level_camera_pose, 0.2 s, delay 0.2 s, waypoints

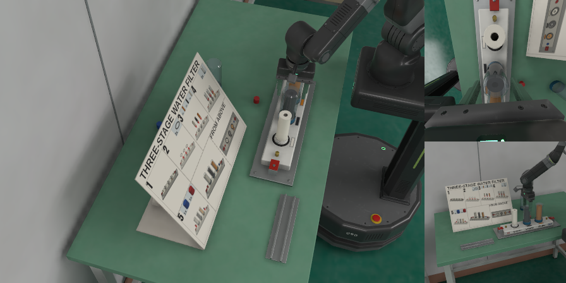R 245 1079 1026, 0 100 0, -98 0 21, 67. Base. Camera 1248, -1 79 61, 100 1 0
R561770507500600500402500521067 B500500500

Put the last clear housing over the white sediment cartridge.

R560762508493600498401494514067
